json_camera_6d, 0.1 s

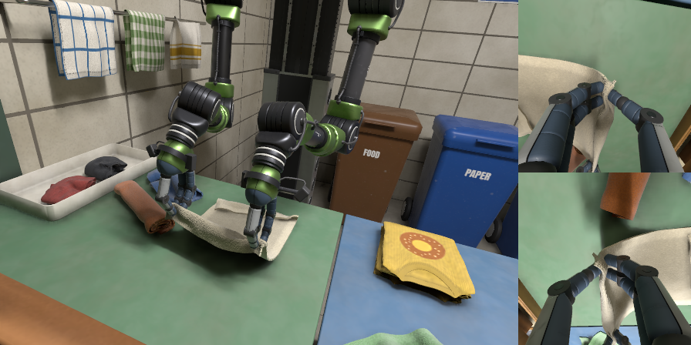R -185 77 647, -12 93 36, 44 -27 85, 1, tips 0 -11 146, 12 8 147, -12 7 147. L -5 129 577, -11 93 36, -35 30 -89, 3, tips 0 12 146, 12 -9 147, -12 -8 147. Base. Camera 1273, 8 -90 -43
{"right": {"position": [-0.185, 0.077, 0.647], "rotation": [-0.890, -0.256, 0.377, 0.441, -0.273, 0.855], "gripper": 0.001, "thumb": [0.000, -0.011, 0.146], "index": [0.012, 0.008, 0.147], "middle": [-0.012, 0.007, 0.147]}, "left": {"position": [-0.005, 0.129, 0.577], "rotation": [0.930, 0.223, -0.292, -0.350, 0.299, -0.888], "gripper": 0.003, "thumb": [0.000, 0.012, 0.146], "index": [0.012, -0.009, 0.147], "middle": [-0.012, -0.008, 0.147]}, "base": [0.000, 0.000, 0.000]}

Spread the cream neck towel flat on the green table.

{"right": {"position": [-0.184, 0.038, 0.611], "rotation": [-0.892, -0.255, 0.374, 0.430, -0.217, 0.877], "gripper": 0.000, "thumb": [0.000, 0.003, 0.141], "index": [0.012, -0.003, 0.143], "middle": [-0.012, -0.003, 0.143]}, "left": {"position": [-0.003, 0.088, 0.548], "rotation": [0.938, 0.213, -0.274, -0.323, 0.247, -0.914], "gripper": 0.000, "thumb": [0.000, -0.002, 0.140], "index": [0.012, 0.001, 0.142], "middle": [-0.012, 0.002, 0.143]}, "base": [0.000, 0.000, 0.000]}
